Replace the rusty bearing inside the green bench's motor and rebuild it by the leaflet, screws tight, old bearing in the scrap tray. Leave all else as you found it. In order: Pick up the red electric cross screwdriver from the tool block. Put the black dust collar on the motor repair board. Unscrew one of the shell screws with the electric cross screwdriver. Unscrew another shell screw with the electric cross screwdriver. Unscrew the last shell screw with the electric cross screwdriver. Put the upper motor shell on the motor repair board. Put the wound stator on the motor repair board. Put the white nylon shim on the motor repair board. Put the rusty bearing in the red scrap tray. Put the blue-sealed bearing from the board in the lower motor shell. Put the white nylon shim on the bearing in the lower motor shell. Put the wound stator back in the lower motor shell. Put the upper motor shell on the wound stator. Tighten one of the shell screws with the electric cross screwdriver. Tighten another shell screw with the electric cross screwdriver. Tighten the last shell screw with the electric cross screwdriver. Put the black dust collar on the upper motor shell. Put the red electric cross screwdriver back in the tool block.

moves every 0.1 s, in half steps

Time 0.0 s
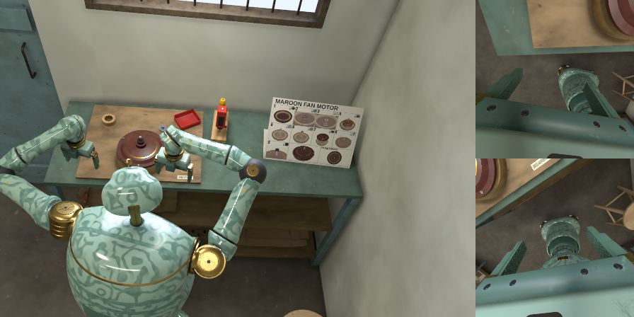C552 R470823472500600501597500477110e537773445 L378845496500600501597500476110e323812452

hold
R501492498 L501492498e499490498
R499478496e497470489 L501478498e498470493
R499460496502500501500e493448479 L499460496e498452491
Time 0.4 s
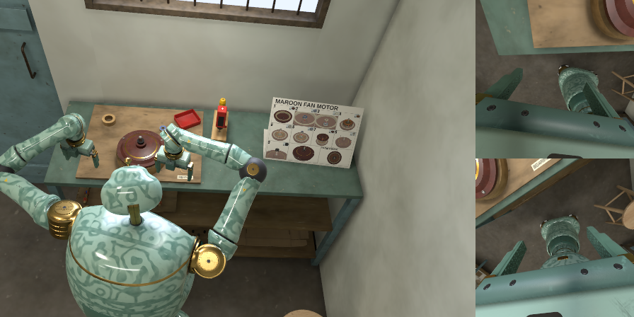C552 R470820472500600501597500477110e537770444 L378842496500600501597500476110e323809452

R499448496e492442477 L499448496502500499500e500446492
R501450498e491448481 L501448498e502450494
R499456502e492452483 L500456500500500500500e503452497
R500464500e493458488 L500464500e503456497
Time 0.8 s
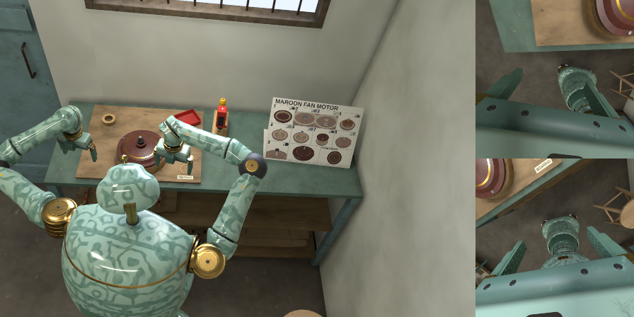C552 R470810472500600501597500477110e535759440 L378832495500600501597500476110e323798450

R502474501e494464492 L500474500e504458495
R502490501498500499500e497480497 L502490501e501474496
hold
R499502502500500500500 L499502502
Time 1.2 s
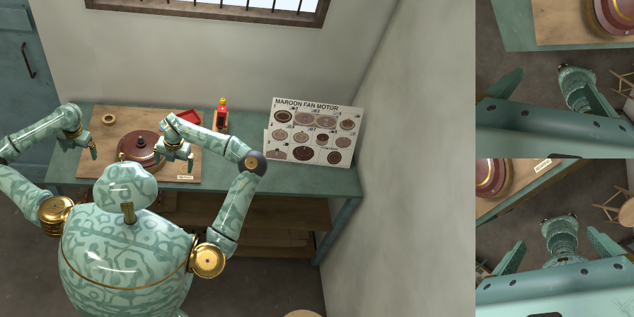C552 R471808472501600500597500477110e534754439 L378830496500600501597500476110e323793450

R499496502 L499496502500500500500
hold
E497500
E479501
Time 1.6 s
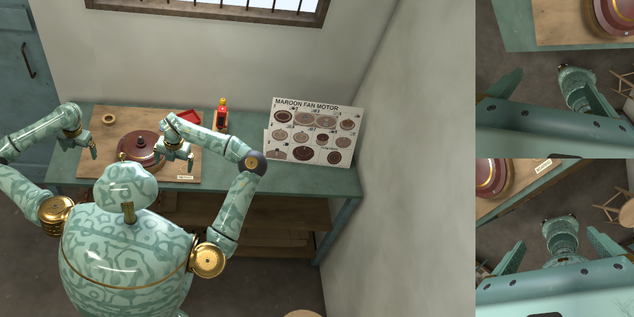C552 R470808472500600501597500477110e534754439 L378830496500600501597500476110e323793450

E450504
E420506
E405507
E411506
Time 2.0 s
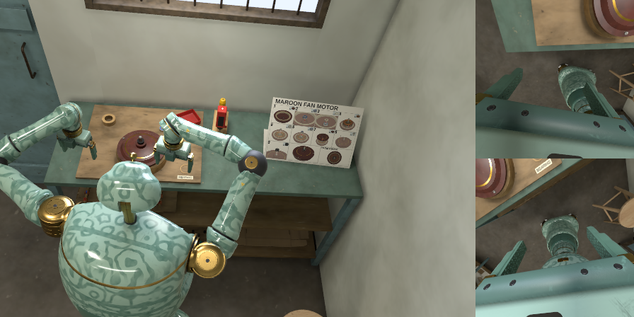C552 R470808472500600501597500477110e534754439 L378830496500600501597500476110e323793450

E438504
hold
hold
hold
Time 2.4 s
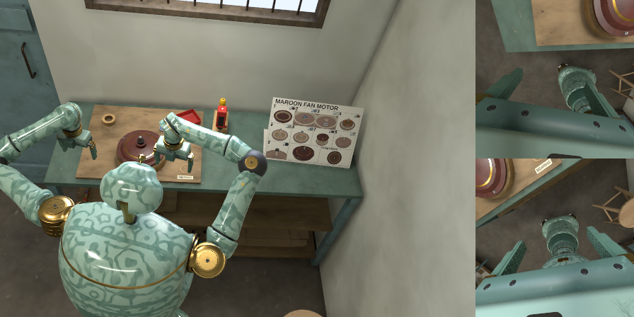C552 R470808472500600501597500477110e534754439 L378830496500600501597500476110e323793450

hold
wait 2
R526502504500524500468 L534504496500508500460
R550506511500546500500 L570508494500518500460
R565510514500556500500 L599508494500524500460
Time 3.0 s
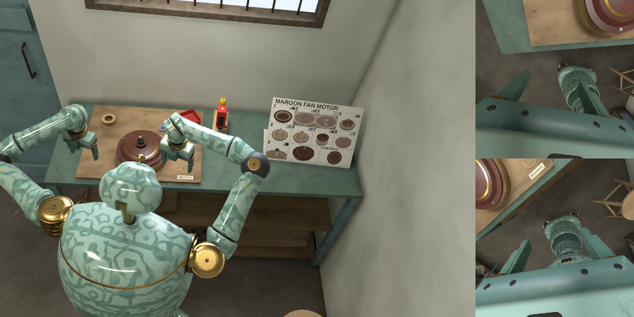C552 R475808473501600501592500461078e538755437 L385831495500600501595500470071e327794454

R565510514500558500500 L607508492500526500475
R560508513500558500500 L609510492500526500500
R560508513500558500500 L611512491500528500500
R562508512500558500500 L611512491500528500500
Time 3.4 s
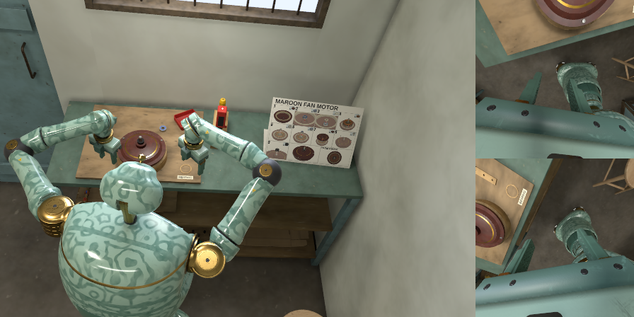C552 R489810476500600501567500426078e547757433 L408833493499600501588501452046e341795468

R565508514500558500500 L611510491500528500500
R563508514502558500500 L611510493502526498500e594516551
R560510513500558498500 L611512493502526498500e598520543
R560510513500558498500 L611512491500528498500e603518536
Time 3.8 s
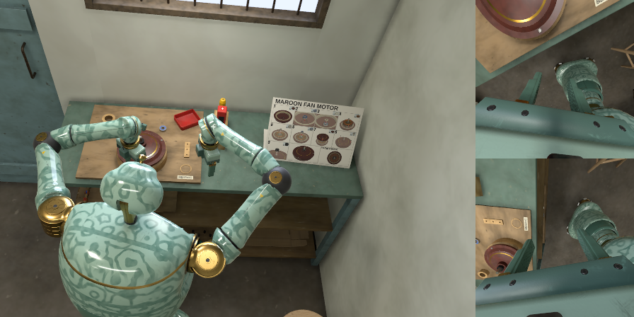C552 R502813479500600500530500404078e554760429 L432836491499600501576501435046e362797479

R563508514502558500500 L611510491500528500500e605514527
R562508513502558500500 L611510491502528500500e607516521
R563506514500558500500 L611510493502526498500e609518512
R561508515500558500500 L611512493500526498500
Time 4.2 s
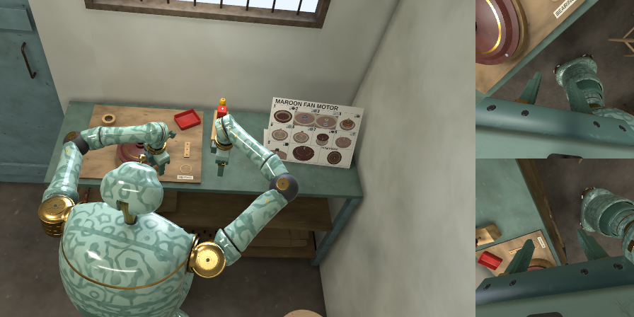C552 R516814482500600501486501401078e560763425 L455838489499600501562501421046e385800484

R561508515500558500500 L607512494502526498500
R562508512500558500500 L589518494502524498500
R562508513500558500500 L567520495502520498500
R560508513502558498500 L536514498e537522490
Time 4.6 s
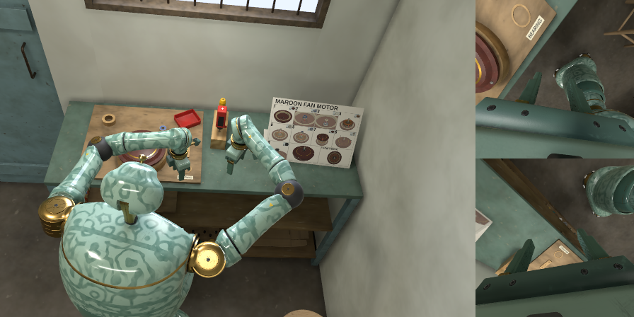C552 R530816485500600501445500416078e564766421 L475842487499600501547501412046e404803481

R561508515502558498500
R561508515500558500500
R560508513500558500500
R562508513500558500500
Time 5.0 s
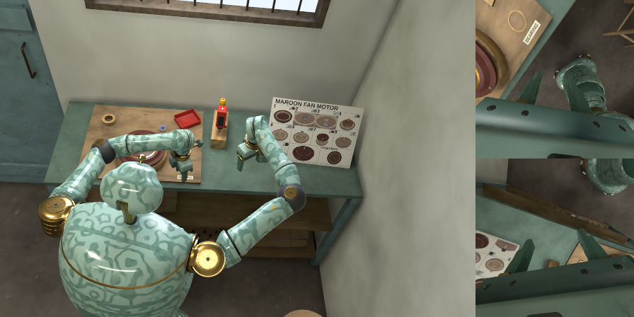C552 R543818488500600501415500447078e567768419 L476842487500600501546501411046e406805481

R562508513500558498500
R561508515502558498500
R561508515502558500500
R563510514500558500500
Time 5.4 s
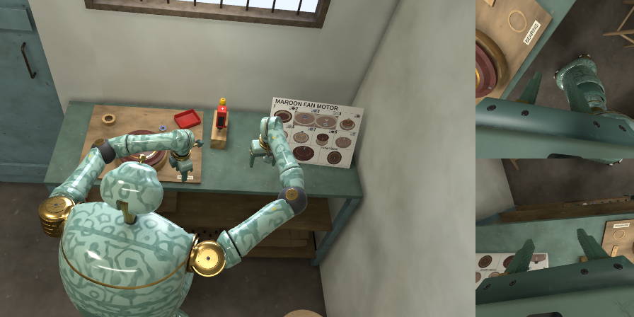C552 R556820491500600501401500489078e568771419 L476842487500600501546501411046e405805481

R560512513500556500500
R554516512502554498500
R545518510502548498500
R526512504500530500500
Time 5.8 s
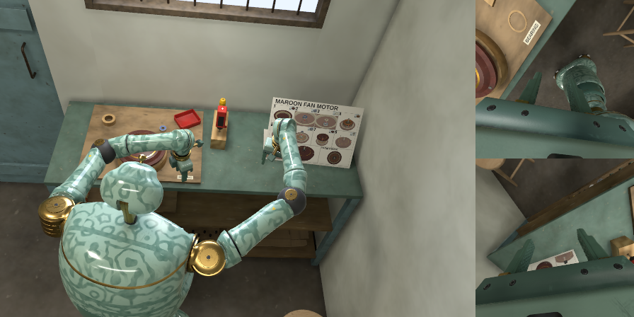C552 R568824493500600501404500528078e568774421 L476842487500600501546501411046e405805481

R508504500500510500500
hold
hold
hold
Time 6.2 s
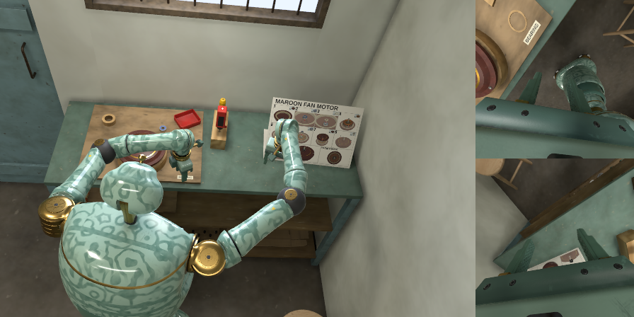C552 R569824493500600501405500533078e568774421 L476842487500600501546501411046e405805481

hold
R498496498
hold
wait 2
R500500500
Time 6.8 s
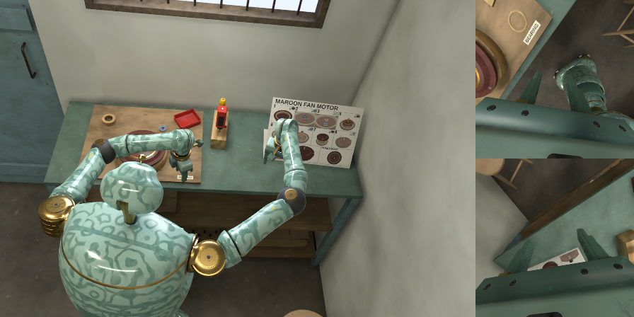C552 R569824493500600501405500533078e568774421 L476842487500600501546501411046e405805481

B502501502
B505502505
B508502508
B510503511
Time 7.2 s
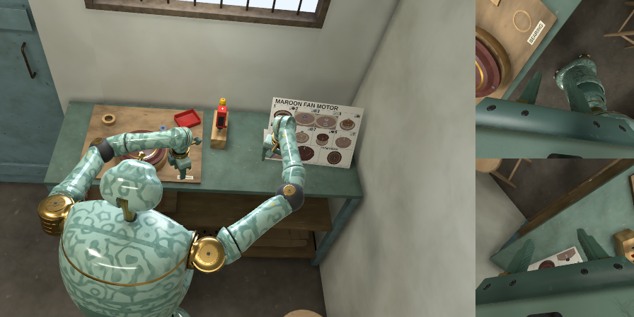C552 R567824498500600501405500531078e567774424 L474842490500600501548501412046e404805482

B512504513
B514505515
B516506517
B518507519
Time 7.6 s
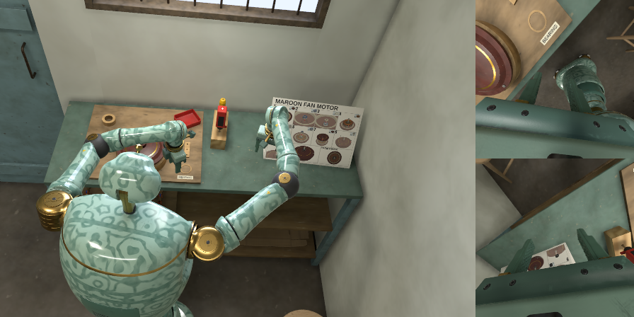C552 R560824510500600501404500526078e564774436 L468842498500600501552501414046e398805487

B520507520
B522507522
B522508523
B523508524
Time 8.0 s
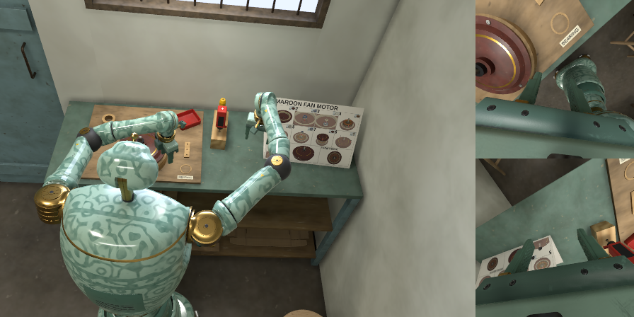C552 R550824528500600501402500520078e558774453 L458842509500600501557501418046e390805493

B523508524
B523508524
B523509524
B523508524
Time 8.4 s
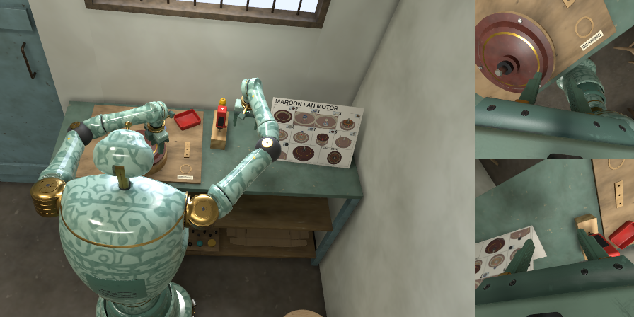C552 R537824545500600501401500513078e551774472 L447842521500600501563501422046e380805499

B522508523
B521508522
B520507521
B519506519
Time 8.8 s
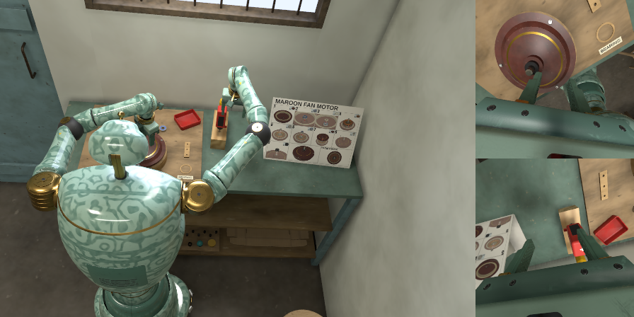C552 R524824561500600501400500506078e543774488 L436842530500600501568501427046e371805505

B517506517
B515505515
B512504513
B510503511
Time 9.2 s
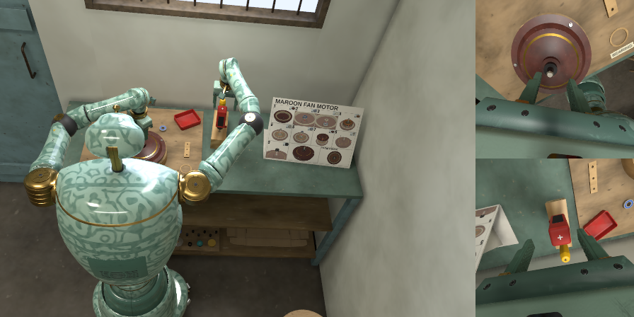C552 R516824570500600501400500502078e537774500 L429842536500600501571501430046e364805508

B508503508
B505502505
hold
hold
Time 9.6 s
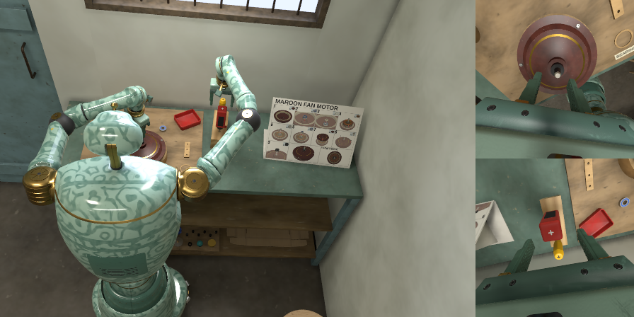C552 R513824573500600501400500501078e534774504 L427842538500600501572501430046e362805509

hold
hold
hold
hold
hold
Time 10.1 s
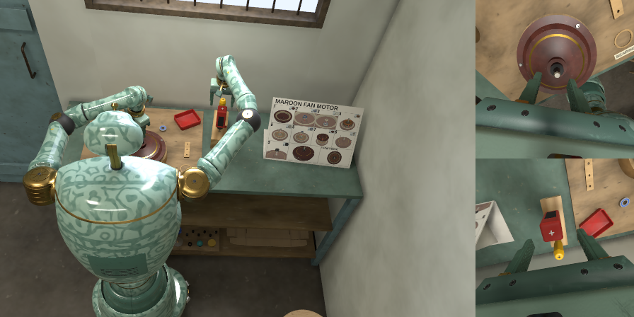C552 R513824573500600501400500501078e535774504 L427842538499600501572501430046e362805509

R505538492500504500500 L504498498
R507576489500510500500 L508502499
R507594491 L508518499
R502590496 L504536498
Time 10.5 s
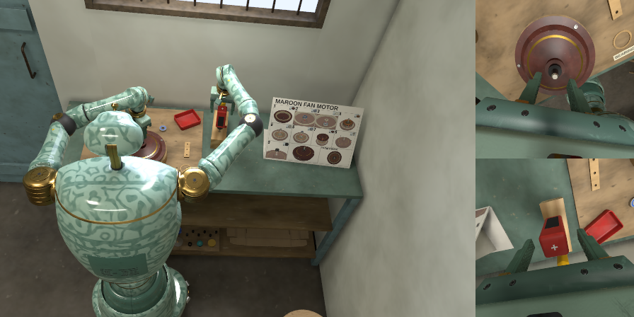C552 R514837571500600501400500505078e538781503 L428844537499600501572501430046e363806509

R500570498 L500544498
R500544498 L498544498
R500520498 L500536498
L500528500
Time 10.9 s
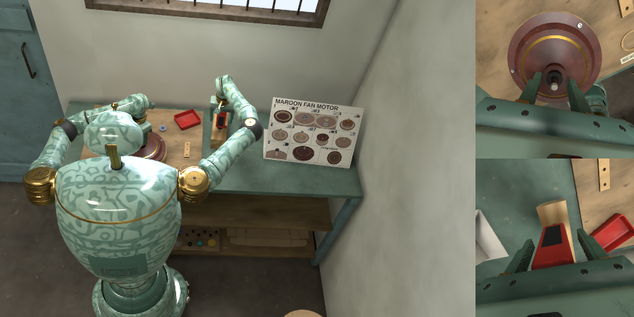C552 R514849571500600501400500505078e538786503 L428853537499600501572501430046e363812508

L500516498
hold
hold
R500498500500500500460
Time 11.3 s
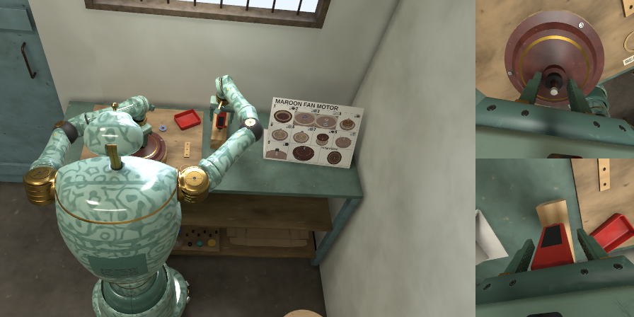C552 R514849571500600501400500505078e538786503 L428855537500600501572501430046e363814507

R500498500500500500460
R498498498500500500460
R500498498500500500490
R500498498500500500490
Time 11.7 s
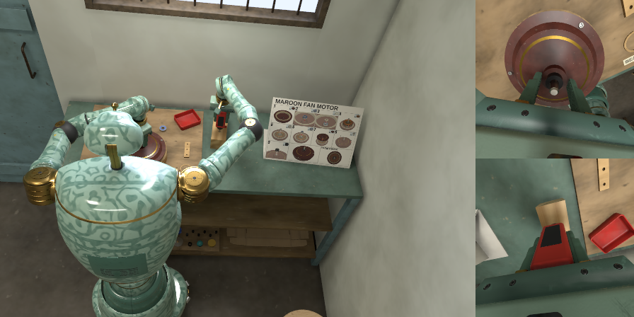C552 R514848571500600501400500505042e538786503 L428855537500600501572501430046e363814507

R500498498498500500490 L500498500500500500460
L500498500500500500460
L500500498500500500471
R500498498500500500500
hold
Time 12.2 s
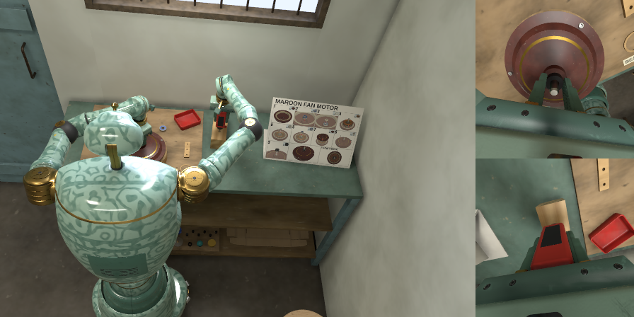C552 R514848572500600501400500505042e538786503 L428855537499600501572501430029e363814507

hold
R500470498 L498482500e500494502
R500440498 L498464500e499480506
R500412498 L500446498e499464508
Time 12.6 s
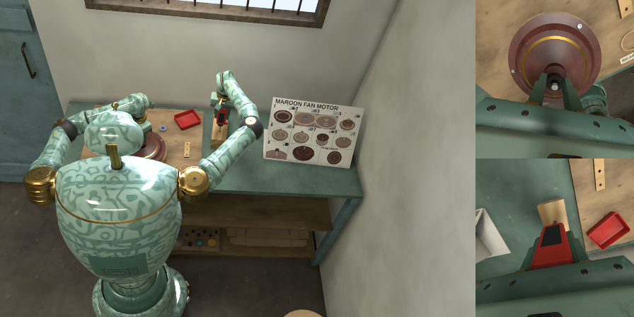C552 R514841571500600500400500505042e538784503 L428850538499600501572501430029e363812508

R496404498500496500500 L498440500
R481418492500478500500 L482456514
R463442486500458498500 L464482535
R448464481500448498500 L447510553
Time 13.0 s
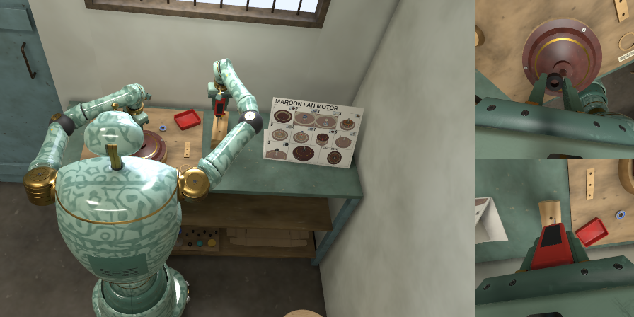C552 R509826570500600501401501484042e536775502 L424843543499600501572501430029e361806509

R440474478500446500500 L433532566
R436480476500446502500 L429544569
R434482475500446500500 L433550568502502500500e495544487
R434482475500444500500 L438560562
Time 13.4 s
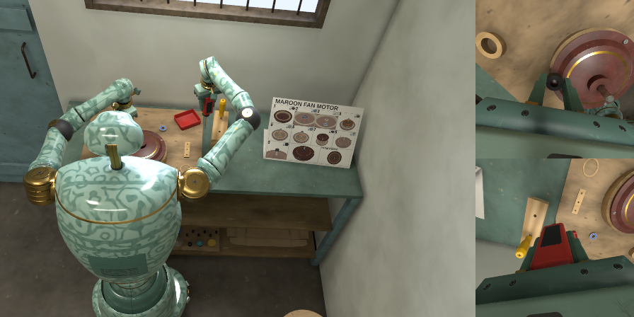C552 R495822565501600501416501446042e534772503 L410853558500600500571500430029e359812507

R436482476500444500500 L442574557
R436482476500446500500 L455586546
R436482476500446500500 L467594533
R436482476500446502500 L480590518
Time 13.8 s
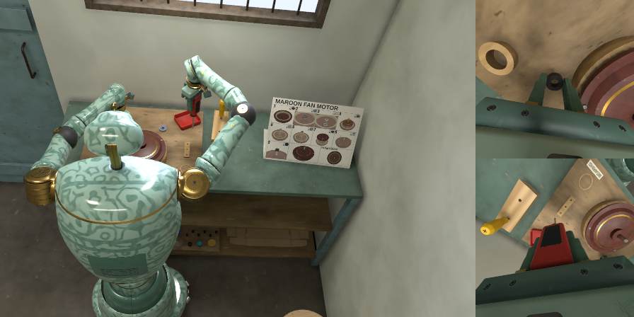C552 R482819561501600501444501417042e529769505 L401871567499600500571500430029e362820505

R436482476500446502500 L491578507
R436482476500446500500 L500550502
R436482476500446500500 L502524500
R436482476500446500500 L500508498
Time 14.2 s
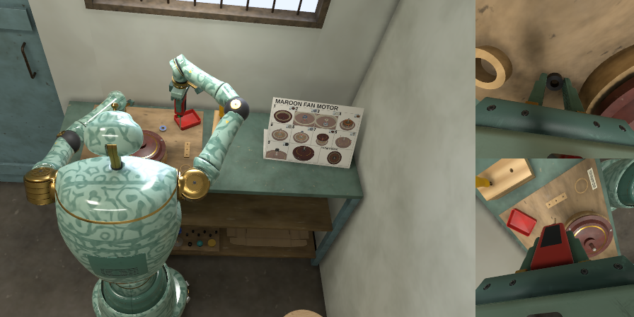C552 R468816556500600501481501402042e523766508 L400880568499600501571501430029e365824504

R436482476500446500500
R436484476500446500500 L500504498
R438486476500446502500
R444492478500450502500
